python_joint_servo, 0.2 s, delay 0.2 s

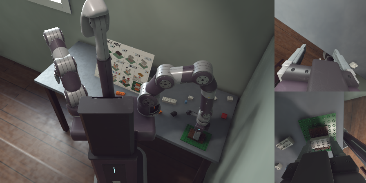R joints 99 27 34 111 -2 9 22, 10 -488 50, -1 0 -100, -87 49 0, 62. L joints 27 30 23 102 0 26 -27, 392 359 100, 0 0 -100, 0 -100 0, 94. Torso joints 663. Base. Camera -713 -119 1252, 66 -1 -75, -1 -100 0
right.servo_j([1.734, 0.466, 0.591, 1.932, -0.039, 0.149, 0.383])
right.gripper.move(0.062)
left.servo_j([0.474, 0.516, 0.402, 1.779, 0.001, 0.446, -0.475])
left.gripper.move(0.094)
torso.move(0.663)
base.move(0.000, 0.000, 0.000)

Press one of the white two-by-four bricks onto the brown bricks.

right.servo_j([1.737, 0.464, 0.596, 1.938, -0.023, 0.138, 0.364])
right.gripper.move(0.052)
